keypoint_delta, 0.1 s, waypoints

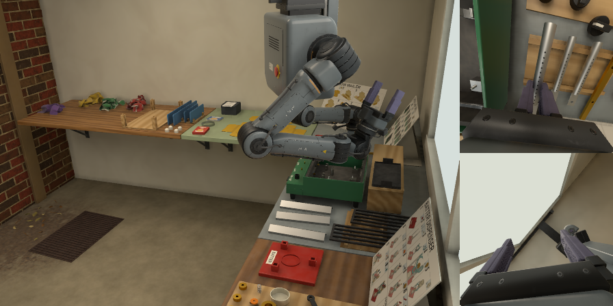R 491 349 1336, 44 -89 9, -34 -7 94, 94. L 580 842 2004, 0 100 0, 35 0 94, 16. Base. Camera 932, -2 38 93, 100 5 0

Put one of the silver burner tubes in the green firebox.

R500499499501501502499502502 L479430460496500485508500515 B501500500
